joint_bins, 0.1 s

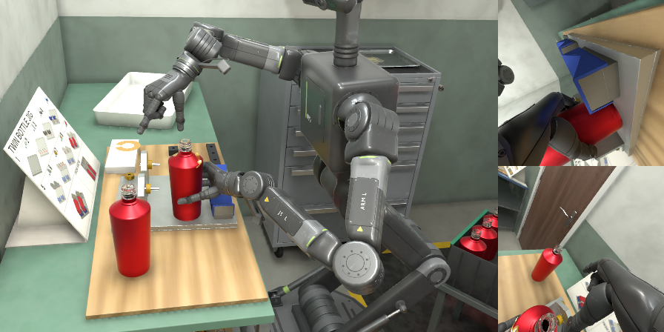R joints 107 16 -81 99 65 -69 55, 504 90 285, 17 11 -98, 81 54 21, 72, tips 15 -13 123, 15 106 124, 6 44 74, -10 40 66, -22 39 59. L joints 26 47 -46 132 21 -33 -52, 452 75 98, 95 -13 -30, 14 99 3, 70, tips 17 -4 125, 21 -90 128, 4 -86 126, -13 -90 121, -28 -103 103. Torso joints 249. Base. Camera 554 1194 762, -21 -86 -46, -98 21 5

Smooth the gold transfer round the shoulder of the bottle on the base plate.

126 127 130 130 132 132 119 194 128 128 128 128 128 128 128 128 128 128 128 128 128 128 128 128 128 128 128 128 128 128 146 128 128 128 128 127 129 128 128 128 128 128 128 128 129 128 128 128 128 128
